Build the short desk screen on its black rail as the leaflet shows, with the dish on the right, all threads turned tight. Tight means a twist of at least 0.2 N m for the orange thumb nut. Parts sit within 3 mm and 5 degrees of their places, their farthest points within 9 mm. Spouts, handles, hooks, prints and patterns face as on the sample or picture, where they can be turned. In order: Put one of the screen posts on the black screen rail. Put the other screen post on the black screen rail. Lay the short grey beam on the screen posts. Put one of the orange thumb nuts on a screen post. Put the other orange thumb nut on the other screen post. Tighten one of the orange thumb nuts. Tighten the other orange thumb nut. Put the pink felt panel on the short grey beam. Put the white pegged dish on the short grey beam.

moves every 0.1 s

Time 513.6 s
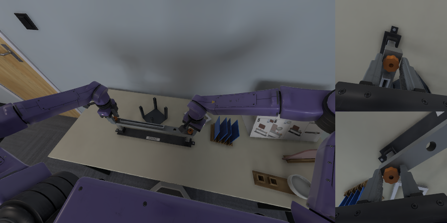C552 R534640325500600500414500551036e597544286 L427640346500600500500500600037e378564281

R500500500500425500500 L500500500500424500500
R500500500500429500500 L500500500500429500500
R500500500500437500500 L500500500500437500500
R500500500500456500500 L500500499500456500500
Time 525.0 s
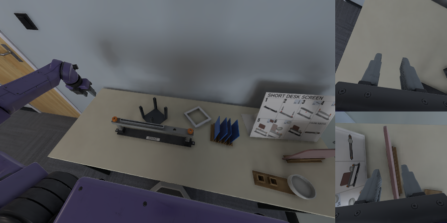C552 R707630297539592500503499400041e635559233 L388620380492594532599505511039e377560280

R500500500 L485495511502475497500
L487496510502477497500
L489496508502481497500
L492498506502485498500
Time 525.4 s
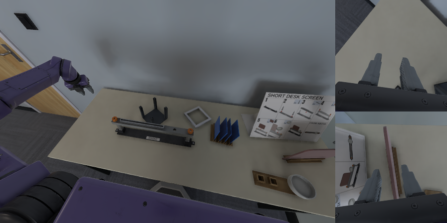C552 R707630297539592500503499400041e635559233 L383619383487594531593501536039e379558283

L495498504
hold
hold
hold
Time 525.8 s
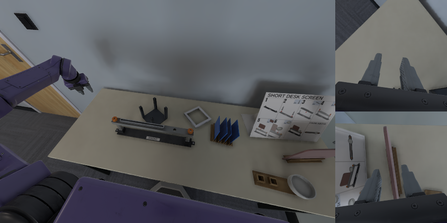C552 R707630297539592500503499400041e635559233 L382618384486594531590499543039e380557284

hold
R501508500501502500500
R502518501
R502530501501503500500
R502537501 L500500500
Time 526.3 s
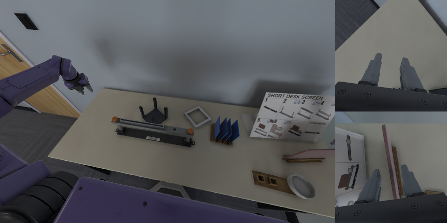C552 R707634297539592500501500400041e635560235 L382618384486594531590499543039e380557284

R501537500
R501532500
R500525500
R500519499
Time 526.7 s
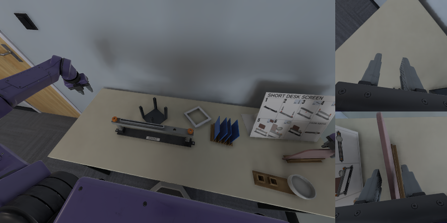C552 R708645297539592500500500400041e635563238 L382618384486594531590500543039e380557284

R499513500
hold
R500503500
R500501500500500500460
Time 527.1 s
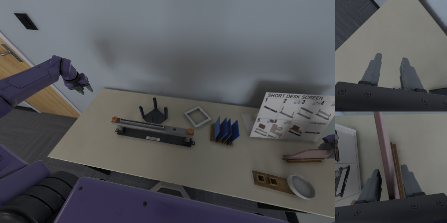C552 R707648297539592500500500400041e635564239 L382618384486594531590500543039e380557284

hold
hold
hold
R500498500
R500491500
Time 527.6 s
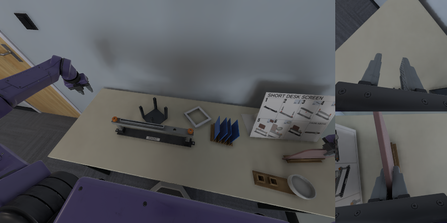C552 R708648297539592500500500400011e635564239 L382618384486594531590500543039e380557284

R500483500
R500474499
R500469499
R500470500
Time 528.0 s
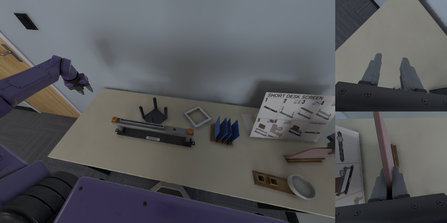C552 R708642297540592500500500400011e635563237 L382618384486594531590500543039e380557284

R500476500
R500485500
hold
hold
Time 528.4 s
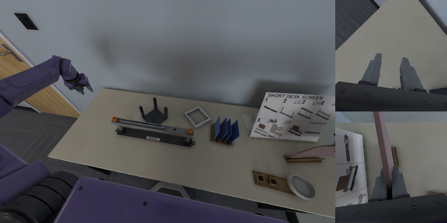C552 R708636297539592500500500400011e635561235 L382618384486594531590500543039e380557284

hold
hold
R491491506500498500500
R482483513500496500500
R470471523500492500500
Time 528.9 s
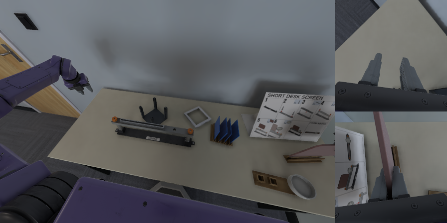C552 R706634299539592501502500400011e635560234 L382618384486594531590500543039e380557284

R461463530500490500500
R454456535500488500500
R450453538500488500500
R449453538500487500500
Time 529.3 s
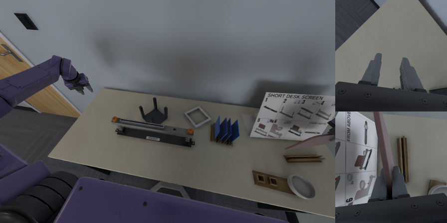C552 R693622309539592505513500401011e634555233 L382618384486594531590500543039e380557284

R448454538500487500500
R446456536500486501500e489472508
R444460534500485501500
R442464531500483501500
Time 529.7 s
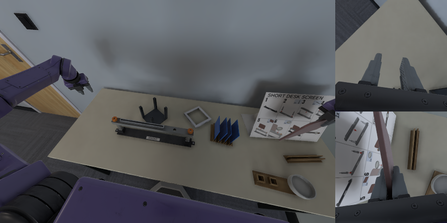C552 R677608320538592511527500404011e631546235 L382618384486594531590500543039e380557284

R440468528500482500500
R437474525500480500500
R435478522500479500500
R432483519500477501500
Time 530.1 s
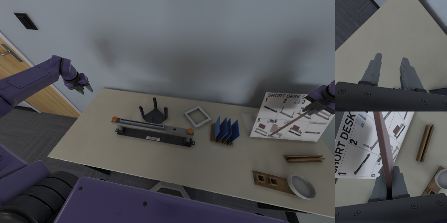C552 R658599329536592518546500411011e628541236 L382618384486594531590500543039e380557284

R429487516500476501500
R426491513500475501500
R425494511500474500500
R424497509500473500500
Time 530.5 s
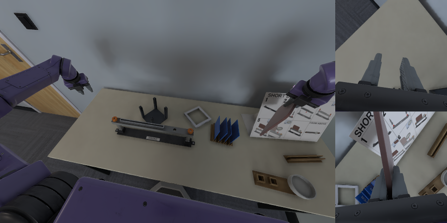C552 R636596334530592526567500426011e627538236 L382618384486594531590500543039e380557284

R423498509500473501500
R422498508500472501500
R422498508500472501500
R422498508500472501500
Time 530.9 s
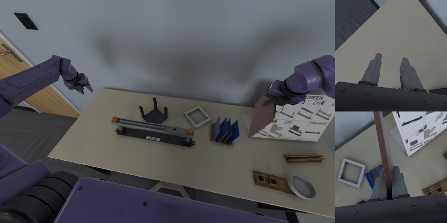C552 R613595337521592534586499448011e625535238 L382618384486594531590500543039e380557284

R422498508500473501500
R422499508500473501500
R421499508500472501500
R421499508500472501500
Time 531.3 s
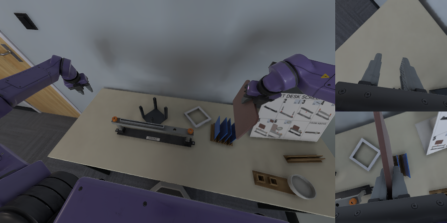C552 R589595340510592538597499475011e621532245 L382618384486594531590500543039e380557284

R421498508500472501500
R421498507500472501500
R421498507501472501500
R421498507501472501500e473492533
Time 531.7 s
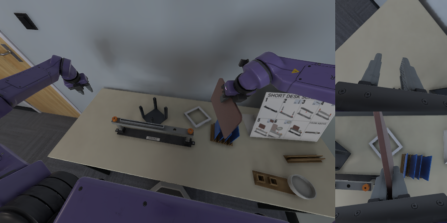C552 R565594342499592539600499504011e615529255 L382618384486594531590500543039e380557284

R421498507500472501500
R421498507500473501500
R421498506500473501500
R421498506500473501500
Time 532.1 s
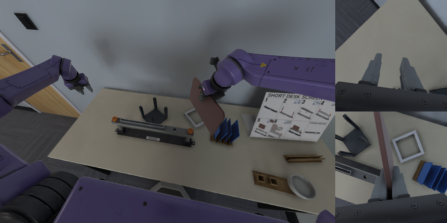C552 R541594345488592537594499533011e605527266 L382618384486594531590500543039e380557284

R422498506500472501500
R422498506500472501500
R422498506500472502500
R422498505500473502500
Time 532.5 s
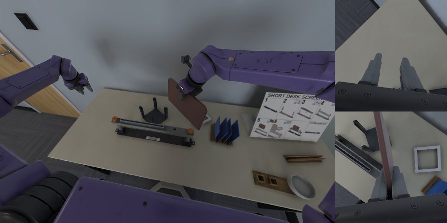C552 R517593347478592531581500559011e593529277 L382618384486594531590500543039e380557284

R423500503501473502500
R425502498501473501500
R428505494501472501500e453515523
R430508489500472501500
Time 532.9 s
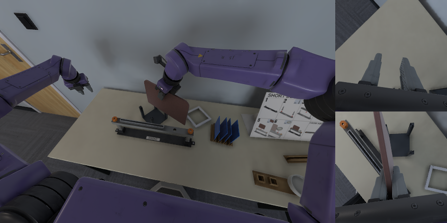C552 R494594347469592523561500580011e579533286 L382618384486594531590500543039e380557284

R433511486500473501500
R435514482500473501500
R438516481500474501500
R448519483500478501500
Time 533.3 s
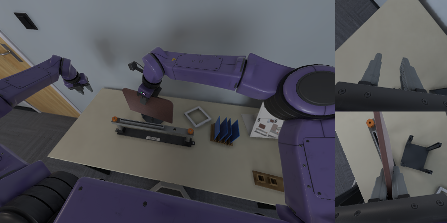C552 R474598342464592513535500594011e565539291 L382618384486594531590500543039e380557284

R460521486500483501500
R475523491500489501500
R487523495
R495516498
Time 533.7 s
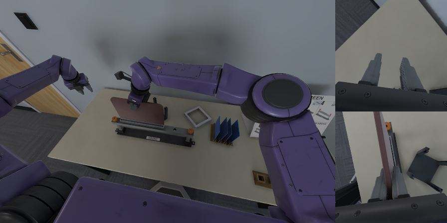C552 R463604339462592507520501598011e558545294 L382618384486594531590499543039e380557284

hold
hold
R500501500
hold
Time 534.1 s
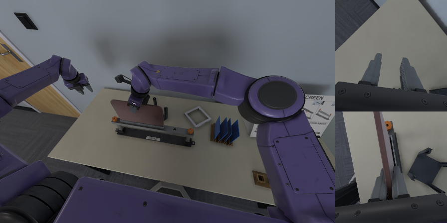C552 R463607338461592507520501598011e557546294 L382618384486594531590499543039e380557284

hold
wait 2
R500501500
R500503501
R499505503
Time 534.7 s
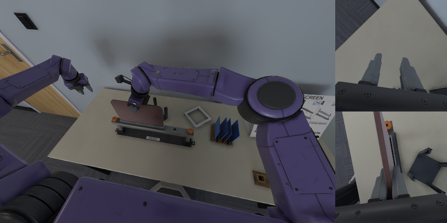C552 R463607339461592507520501598011e557546295 L382618384486594531590499543039e380557284

R499506503
R499507503
R499507502
R500507501
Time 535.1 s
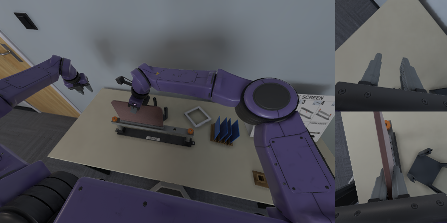C552 R462610339461592507520501598011e556548295 L382618384486594531590499543039e380557284

R500507500
R500507500
R500506500
hold
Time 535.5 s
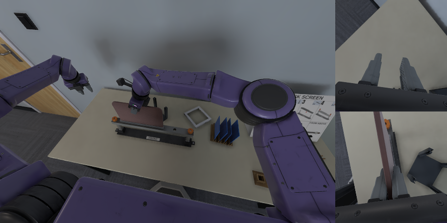C552 R462611340461592507520500598011e556549295 L382618384486594531590499543039e380557284

hold
hold
hold
R501504500
R501507500
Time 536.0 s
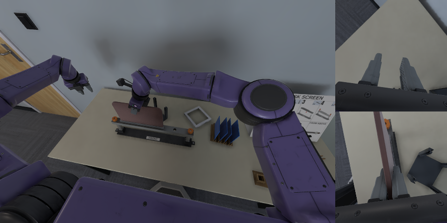C552 R462612340461592507520500598011e556549295 L382618384486594531590499543039e380557284

R501509500
R501511500
R501511500
R501511500
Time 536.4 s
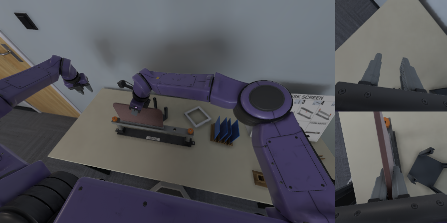C552 R462614340461592507520500598011e556550296 L382618384486594531590499543039e380557284

hold
R501508500
R501508500500500500500
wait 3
R501510501
R501512501
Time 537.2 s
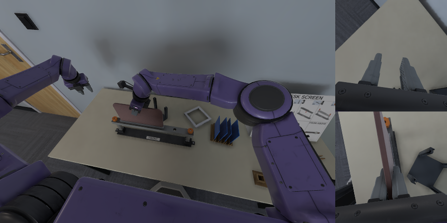C552 R462614340461592508520500598011e556550296 L382618384486594531590499543039e380557284

R500513501
hold
hold
hold
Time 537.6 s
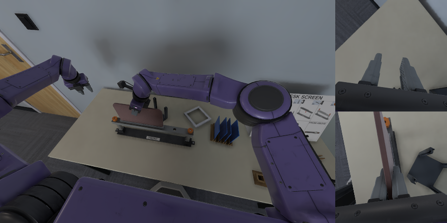C552 R462614340461592508520500598011e556550297 L382618384486594532590499543039e380557285

R500507501499500500519
R500501501
R499496501
hold
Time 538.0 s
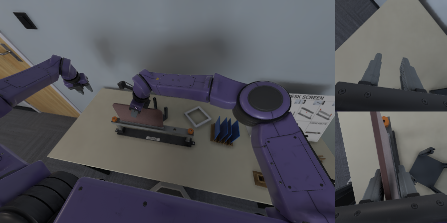C552 R462615339462592507520501598030e556550295 L382618384486594531590500543039e380557283

R501495498
hold
hold
hold
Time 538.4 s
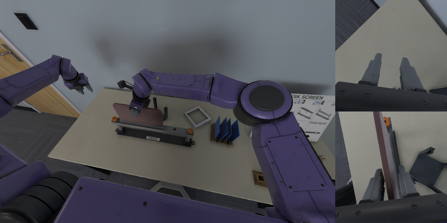C552 R462614340461592507520500598030e556550296 L382618384486594531590499543039e380557284

hold
hold
hold
hold
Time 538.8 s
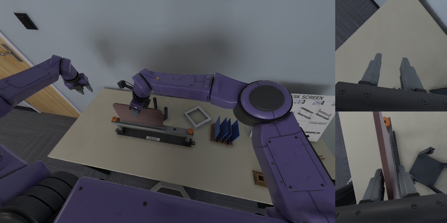C552 R462614340461592507520500598030e556550296 L382618384486594531590499543039e380557284

R500488500e499491497
R500475500
R501461500
R503454498
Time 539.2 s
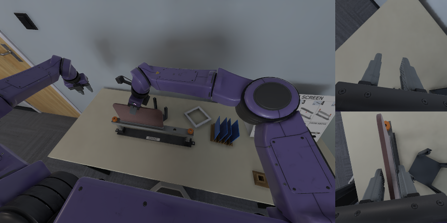C552 R462607340461592507520500598030e556547295 L382618384486594531590499543039e380557284

R513454493
R526460486500501500500
R543467478500503500500
R555472472500504500497
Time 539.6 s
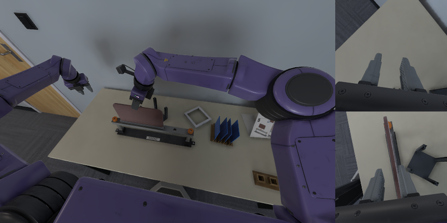C552 R470595335461592508521500598030e564540292 L382618384486594531590499543039e380557284

R563475468500504500500e566474477
R566477466500504499500
R567478465499504499500
R566479465499505499500
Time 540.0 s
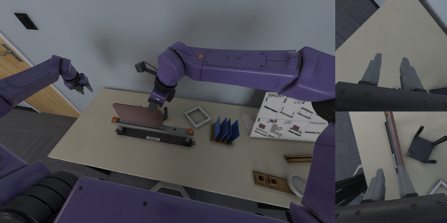C552 R490587325462592511526499597027e584532284 L382618384486594531590499543039e380557284

R566479465499505499500
R567479466499505499500
R567479466499505499500
R567480467499505500500
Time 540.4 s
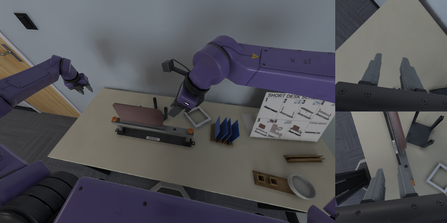C552 R510580315462592513531500595027e603530271 L382618384486594531590499543039e380557284

R565483470499506500500
R564486474499508499500
R562490479499510499500
R561493484499512499500
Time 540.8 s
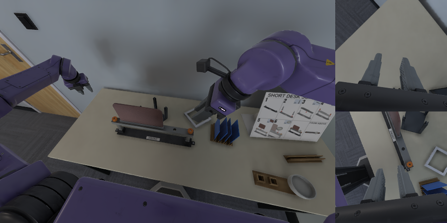C552 R529576307464592516539500592027e618534255 L382618384486594531590499543039e380557284

R559498489499514499500
R558502494499517499500
R556507500499519499500
R555511505499521499500
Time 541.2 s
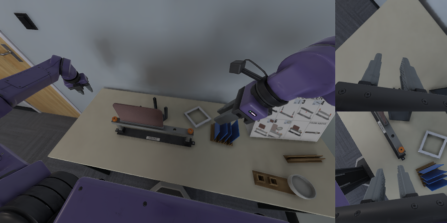C552 R547576305467592521555500584027e628542242 L382618384486594531590499543039e380557284

R553515510498523499500
R552517514498525499500
R552519516499526499500
R551521517499527499500
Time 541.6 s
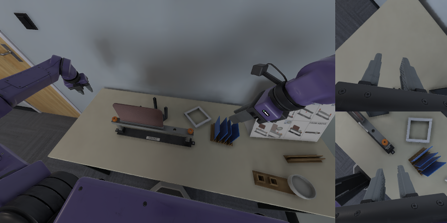C552 R563581309473592528574501567027e632550234 L382618384486594531590499543039e380557284

R552522518499527498500
R552522518499528499500
R552521518499528499500
R552521517499528499500
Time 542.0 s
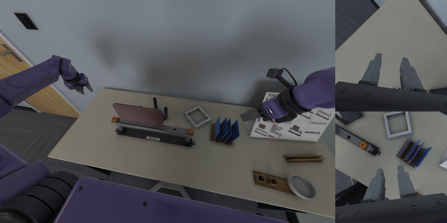C552 R579587314483593533590501543027e635557230 L382618384486594531590499543039e380557284

R552522517499527499500
R552522516499527498500
R552523512499527498500
R552524508499527499500
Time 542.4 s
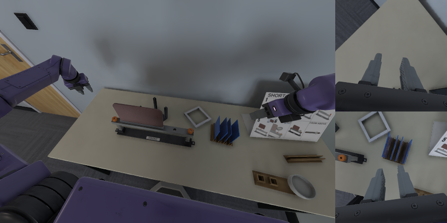C552 R594594318493593536599501517027e636561227 L382618384486594531590499543039e380557284

R551525501499527499500
R551526495499526499500
R550528487499525499500
R549529480499525499500
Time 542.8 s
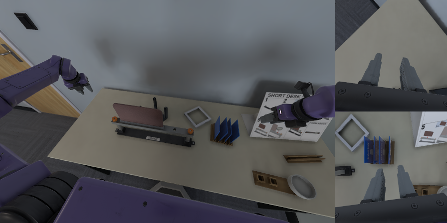C552 R610602317503593535599501489027e636569222 L382618384486594531590499543039e380557284

R549531473499524500500
R548532466499524500500
R548533459499524500500
R547534453499523499500
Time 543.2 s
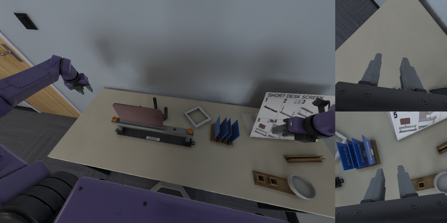C552 R624611306511594533594501465027e634582211 L382618384486594531590499543039e380557284

R547535449499523499500
R547536446499523499500
R547536445499523500500
R547536444498523500500
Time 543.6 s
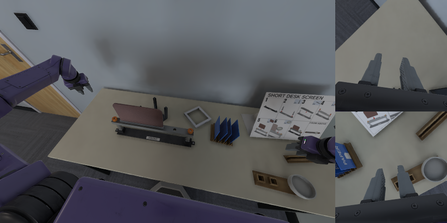C552 R638622290519594529583501444027e626595196 L382618384486594531590499543039e380557284

R546536444498523500500
R546536444498523500500
R546536444499522500500
R547536444499522500500
